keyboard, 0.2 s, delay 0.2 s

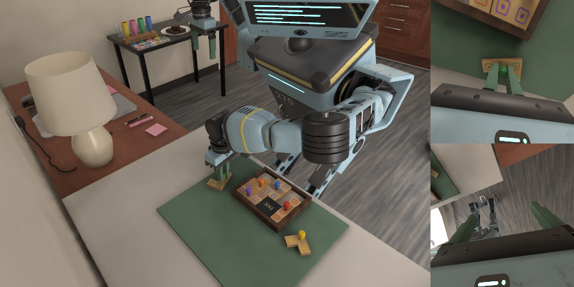R -60 378 1028, 0 100 0, -54 0 84, 110. L -6 672 663, 0 100 0, -67 0 -74, 16. Base. Camera 714, -3 63 78, 100 5 0

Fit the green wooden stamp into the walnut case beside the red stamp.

L> d2 r21 q1 x16
